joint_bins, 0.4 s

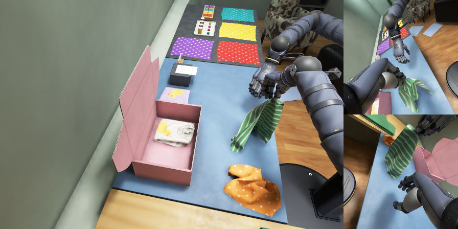R joints 74 68 -81 125 88 -52 -10, 428 -175 917, 0 0 -100, 43 90 0, 40, tips 15 19 125, 21 74 126, 4 75 126, -12 75 122, -28 77 109. L joints 97 36 -83 113 102 -61 -3, 431 0 1047, 0 0 -100, -16 99 0, 0, tips 15 -39 126, 22 -53 126, 5 -51 127, -13 -47 122, -28 -49 110. Torso joints 656. Base. Camera 688 649 1588, 14 -66 -73, -98 -19 -1

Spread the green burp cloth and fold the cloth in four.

127 122 128 128 129 127 127 108 128 128 128 128 128 128 128 128 128 128 128 128 128 128 128 123 150 134 133 137 121 110 0 128 128 128 128 128 128 128 128 128 128 128 128 128 128 128 128 128 128 128
